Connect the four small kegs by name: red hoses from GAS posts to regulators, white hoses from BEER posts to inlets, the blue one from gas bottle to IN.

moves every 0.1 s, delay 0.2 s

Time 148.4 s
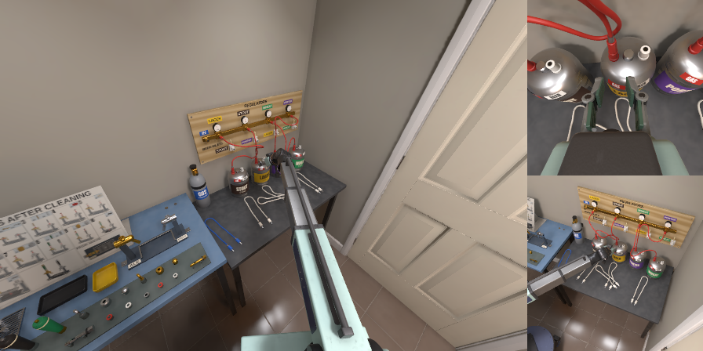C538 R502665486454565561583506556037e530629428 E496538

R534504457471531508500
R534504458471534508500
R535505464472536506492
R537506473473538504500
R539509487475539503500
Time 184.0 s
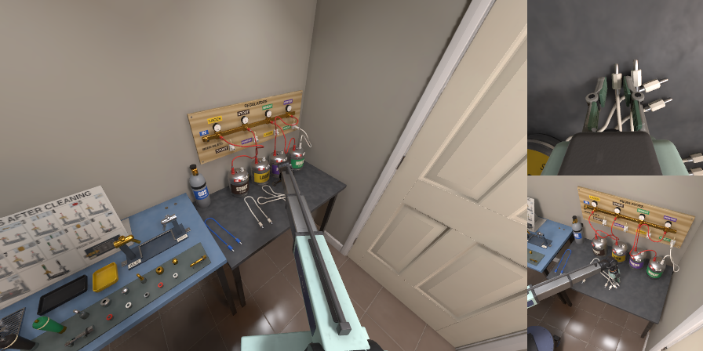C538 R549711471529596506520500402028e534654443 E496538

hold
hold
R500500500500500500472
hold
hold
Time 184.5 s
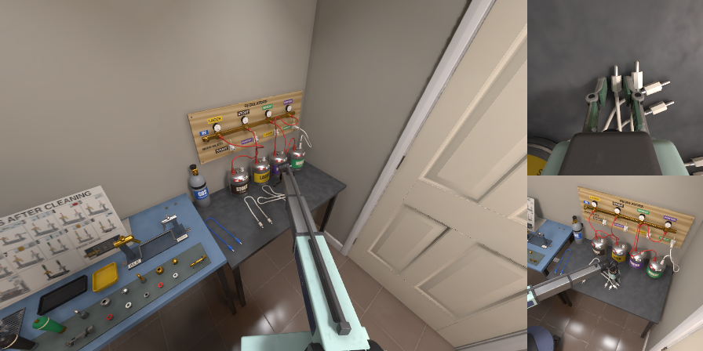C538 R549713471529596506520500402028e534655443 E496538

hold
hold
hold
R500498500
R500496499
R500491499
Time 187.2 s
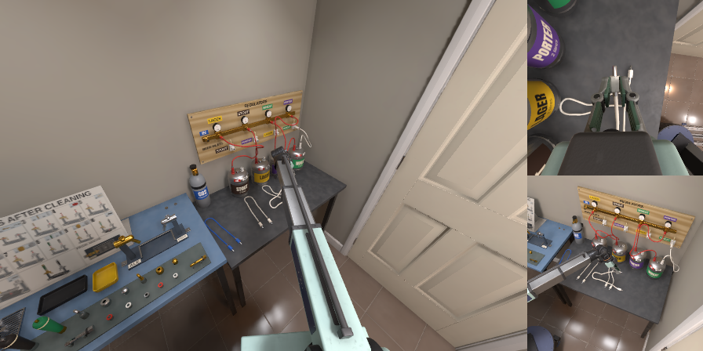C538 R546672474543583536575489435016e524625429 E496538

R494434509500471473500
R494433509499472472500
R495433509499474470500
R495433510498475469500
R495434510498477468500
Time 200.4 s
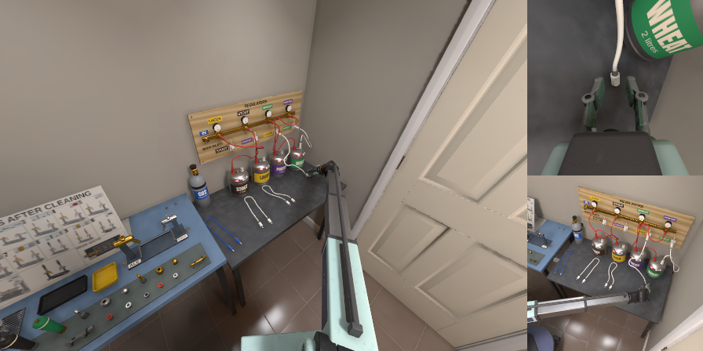C538 R588708517459569560527447580036e605664458 E496538

hold
R499501501
R500500501500500500464
hold
hold
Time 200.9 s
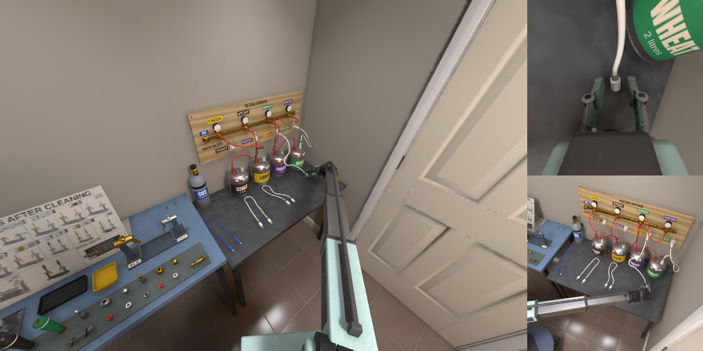C538 R587710519459569560528447580036e603667461 E496538

hold
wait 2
R500499499
R500496499
R501490498
R502483497
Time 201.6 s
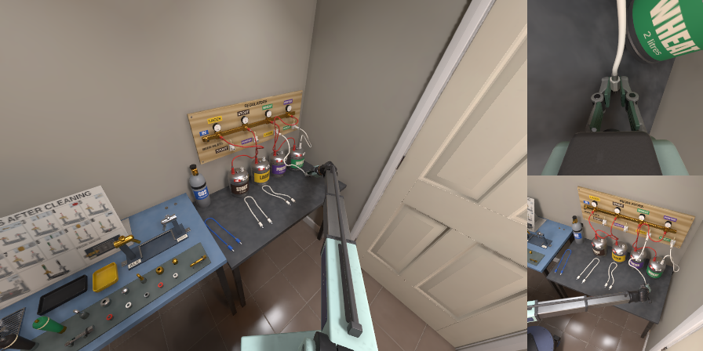C538 R587710519459569560527447580015e603667461 E496538

R503478496
R503479496
R502483497
R501490498
hold
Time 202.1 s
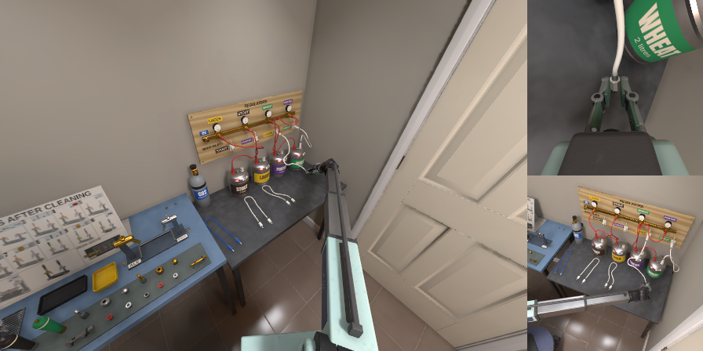C538 R588703517459569560527447580015e604661459 E496538

hold
hold
R495497498500501501500
R487493496500502503500
R473486493500504507500
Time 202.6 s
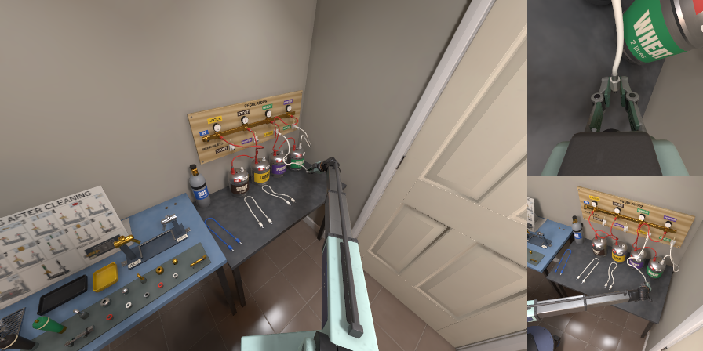C538 R588701517459569560528447580015e604658459 E496538

R461480490500506510500
R449474486499508513500
R442470484499509515500
R437467483499509517500
R435466483499509517500
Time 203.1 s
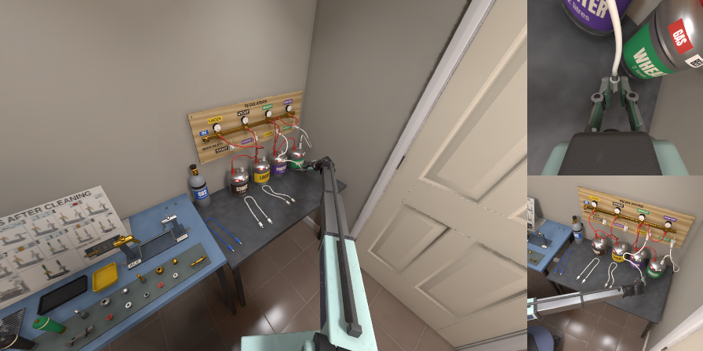C538 R573693513456564563541452578015e594655454 E496538

R435466483499509518500
R436465484499509518500
R438464488499508518500
R439460492499507518500
R441457497498507518500
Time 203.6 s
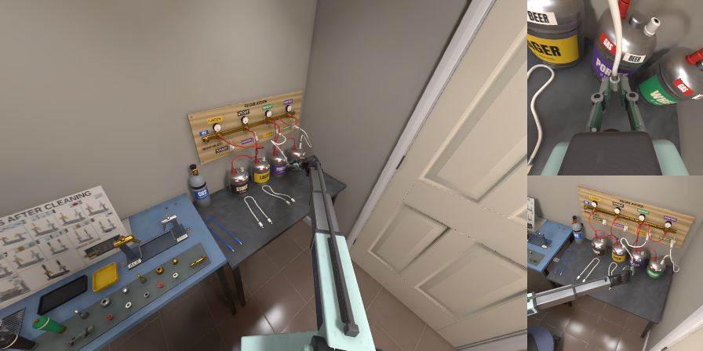C538 R544678505450552569562467571015e572647443 E496538

R442455500498507518500
R444456502498506518500
R448460504498505517500
R455471507499504514500
R463484509499503511500
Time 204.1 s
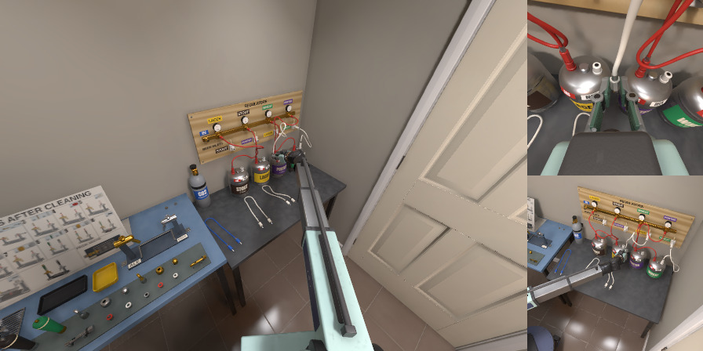C538 R518659505444540573576488564015e551637438 E496538

R473498511
R482507511500501503500
R490511509
R494510507
hold
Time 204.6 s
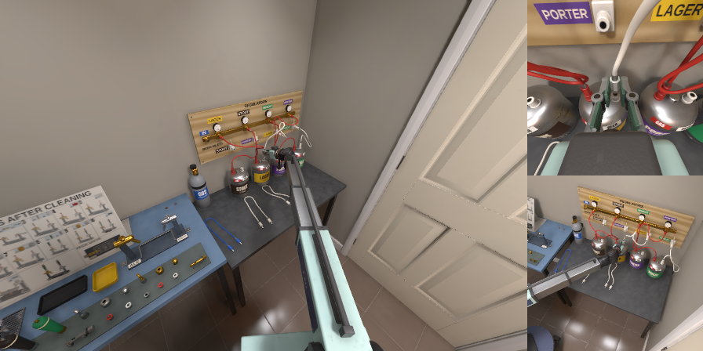C538 R505655509442534575579498561015e539635441 E496538

hold
hold
hold
R500502500
R500504500
R499506500
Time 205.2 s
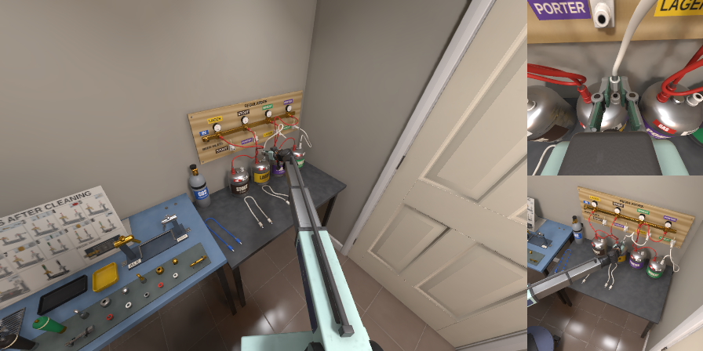C538 R504657510443534575579498561015e537637443 E496538

R499506500
R500506500
R500506500
R500507500
R500507500
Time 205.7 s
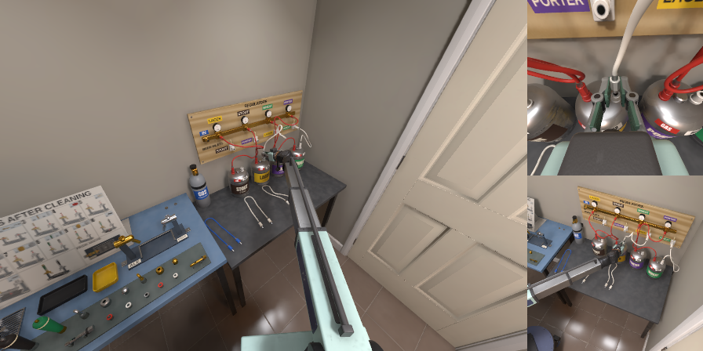C538 R503659510443534575579498561015e537639443 E496538

R500507500499500500500
R500508500
R499508501
R499509501
R499510501
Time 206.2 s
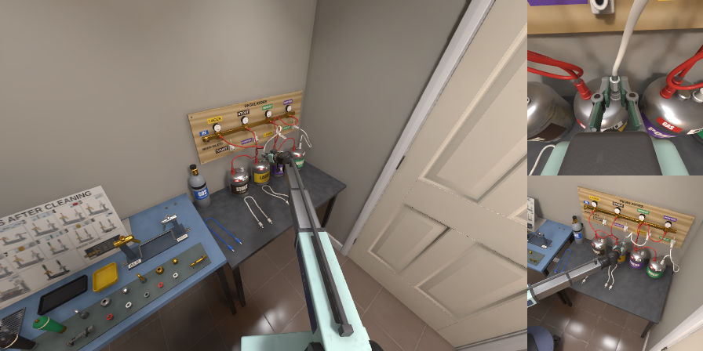C538 R504662510442533575579499561015e537641443 E496538

R499509501499499499500
R499510502
R498511502
R498513502
R498514503498500498500
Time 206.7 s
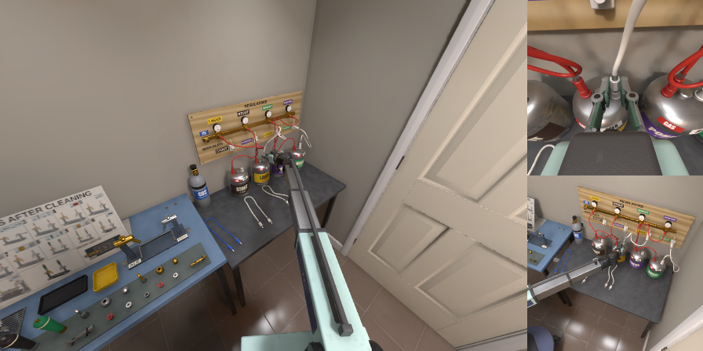C538 R504663511442533574579499562015e537643444 E496538

R498515503497499498500
R498516503
R497518504
R497516503
R497519504
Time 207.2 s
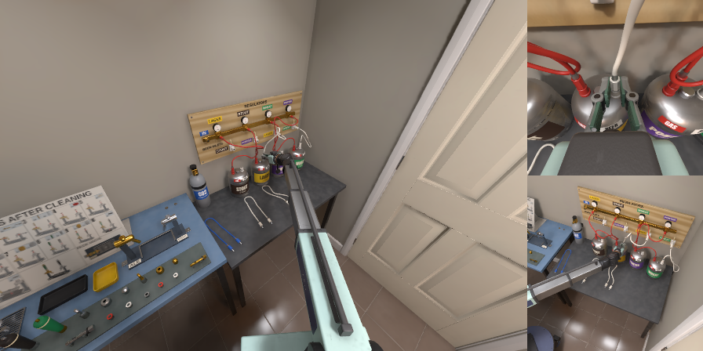C538 R503664511442533574578499562015e537644444 E496538

R497521504497500498500
R497523504
R499504503499500500500
hold
hold
